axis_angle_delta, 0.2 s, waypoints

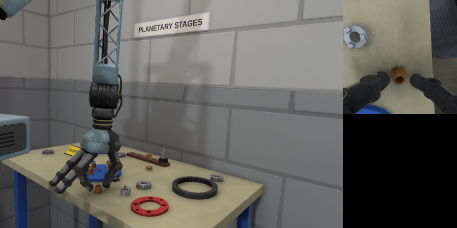R 424 -121 32, -4 4 -100, -85 52 5, 30, tips 0 -28 176, 30 125 157, 0 26 178, -30 125 157. Base. Camera -239 -569 348, 94 31 -11, 32 -95 5

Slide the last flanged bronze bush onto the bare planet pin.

position: 0.0 0.0 -0.5; rotation: -0.97 0.20 0.12 0.5; gripper: 1.9; thumb: 0.0 0.6 0.0; index: 0.0 0.0 0.0; middle: 0.0 -0.7 0.0; ring: 0.0 0.0 0.0
base: 0.0 0.0 0.0
